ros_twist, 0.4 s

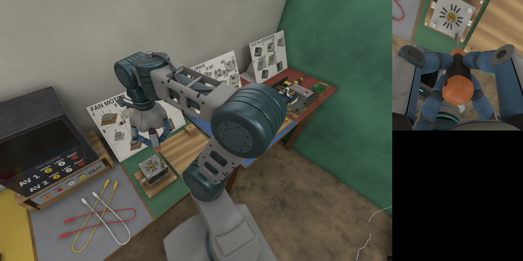R 417 130 1089, 0 0 -100, -3 -100 0, 24, tips 0 -21 157, 23 0 157, 0 22 157, -23 0 157. Base. Camera 13 134 1562, 62 -24 -75, -37 -93 0

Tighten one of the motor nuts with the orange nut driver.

twist: {linear: {x: 0.001, y: -0.002, z: 0.000}, angular: {x: 0.00, y: 0.02, z: -2.01}}
gripper: {position: 0.010}
thumb: {thumb_x: 0.000, thumb_y: -0.008, thumb_z: 0.003}
index: {index_x: 0.006, index_y: 0.000, index_z: 0.003}
middle: {middle_x: 0.000, middle_y: 0.010, middle_z: 0.005}
ring: {ring_x: -0.006, ring_y: 0.000, ring_z: 0.003}
cmd_vel: {linear: {x: 0.000, y: 0.000}, angular: {z: 0.000}}
